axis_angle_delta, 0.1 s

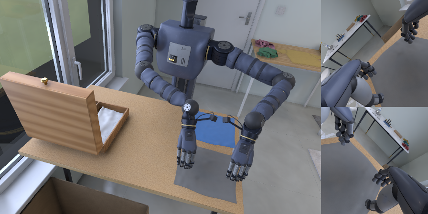R 588 244 861, 2 0 -100, 93 36 2, 50, tips 15 16 125, 21 81 126, 4 81 125, -13 81 121, -28 83 109. L 565 424 872, 1 0 -100, -100 5 -1, 52, tips 15 -14 124, 21 -81 125, 4 -82 125, -13 -81 122, -28 -82 109. Base. Camera 1233 323 1569, -77 -27 -58, -39 91 9

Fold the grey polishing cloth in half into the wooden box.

right position: 0.0 0.0 -0.2; gripper: 4.6; thumb: 0.0 0.1 0.0; index: 0.0 -0.2 0.0; middle: 0.0 -0.2 0.0; ring: 0.0 -0.2 0.0; little: 0.0 -0.2 0.0
left position: -0.1 0.0 -0.1; gripper: 4.4; thumb: 0.0 -0.4 0.0; index: 0.0 0.3 0.0; middle: 0.0 0.3 0.0; ring: 0.0 0.3 0.0; little: 0.0 0.2 0.0
base: 0.0 0.0 0.0
